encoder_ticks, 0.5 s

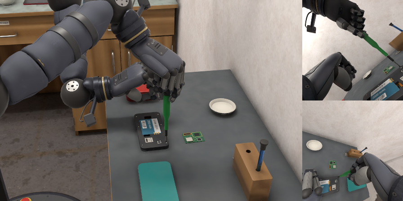R joints 23 28 -48 113 0 -93 68, 491 -152 1023, 2 -2 -100, 94 -34 3, 2, tips 17 35 124, 16 58 125, 6 45 63, -10 43 56, -22 42 50. L joints 21 -2 -86 60 -75 -90 107, 485 -37 959, 84 25 -49, -51 3 -86, 0, tips 21 -44 80, 18 -48 125, 6 -43 74, -10 -40 67, -22 -39 60. Torso joints 920. Base. Camera 509 -868 1489, -6 83 -56, 100 7 -1
2309,2369,1498,3334,2043,990,2825,2,17,35,124,16,58,125,6,45,63,-10,43,56,-22,42,50,2290,2028,1066,2730,1197,1029,3261,0,21,-44,80,18,-48,125,6,-43,74,-10,-40,67,-22,-39,60,920,0,0,2048

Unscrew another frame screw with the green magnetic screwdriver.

2308,2369,1498,3332,2041,993,2825,0,18,60,113,21,32,113,6,45,63,-11,42,56,-22,42,50,2290,2028,1066,2730,1197,1029,3261,0,21,-44,80,17,-48,124,6,-43,75,-10,-40,67,-22,-39,60,920,0,0,2048
